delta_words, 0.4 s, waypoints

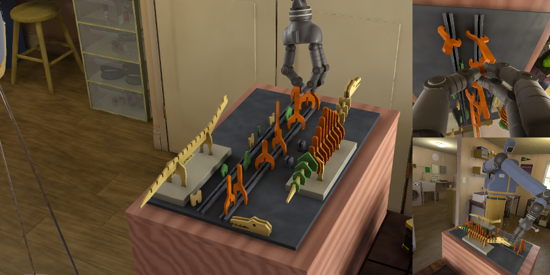R 230 826 1561, 6 94 -35, 85 -23 -48, 0, tips 0 -12 175, 15 13 178, -15 4 175. Base. Camera 927, -3 53 85, 100 5 0

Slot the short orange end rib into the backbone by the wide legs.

R left 23 up 76 near 22 cw 3 open 1t500505498i500492497m500500499 B500500500
